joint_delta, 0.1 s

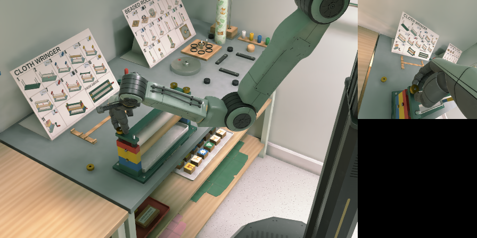R joints -25 25 94 -39 -108 65, 640 125 197, 0 0 -100, 55 -83 0, 12, tips 9 40 146, 31 72 149, 9 69 148, -14 52 68. Torso joints 731. Base. Camera 205 1189 1119, 17 -77 -62, -98 -22 0

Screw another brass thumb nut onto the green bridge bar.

R499506489502502505488t523531488i497483494m499487493r500500500 B500500500
